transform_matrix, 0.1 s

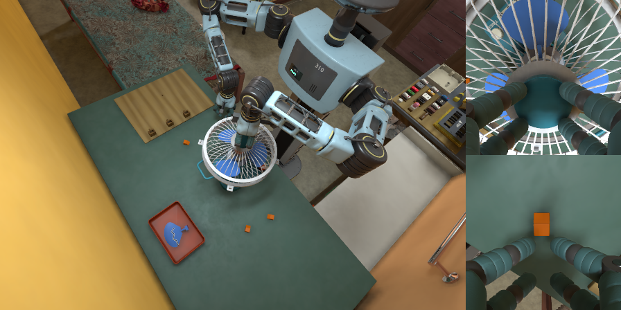R 328 -193 72, 0 0 -100, 63 -77 0, 11, tips 18 -14 131, 19 14 131, -19 14 131, -19 -14 131. L 457 61 316, 0 0 -100, 72 70 0, 27, tips 19 21 130, 19 -22 130, -19 -22 130, -19 22 131. Base. Camera 776 299 971, -34 -28 -89, -79 60 11
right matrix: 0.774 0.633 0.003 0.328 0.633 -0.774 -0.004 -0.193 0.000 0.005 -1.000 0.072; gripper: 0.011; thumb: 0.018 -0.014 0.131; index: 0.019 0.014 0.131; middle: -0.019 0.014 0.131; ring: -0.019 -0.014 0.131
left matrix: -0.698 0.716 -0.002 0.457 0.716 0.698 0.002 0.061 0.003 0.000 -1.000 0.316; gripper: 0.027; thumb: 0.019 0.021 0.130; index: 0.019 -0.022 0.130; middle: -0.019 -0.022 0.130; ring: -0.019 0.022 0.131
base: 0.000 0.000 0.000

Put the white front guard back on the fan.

right matrix: 0.774 0.633 0.003 0.328 0.633 -0.774 -0.005 -0.193 -0.001 0.006 -1.000 0.072; gripper: 0.012; index: 0.019 0.015 0.130
left matrix: -0.698 0.716 -0.009 0.456 0.716 0.698 -0.003 0.061 0.004 -0.009 -1.000 0.296; gripper: 0.012; thumb: 0.019 0.011 0.127; index: 0.019 -0.005 0.124; middle: -0.019 -0.006 0.125; ring: -0.019 0.005 0.125
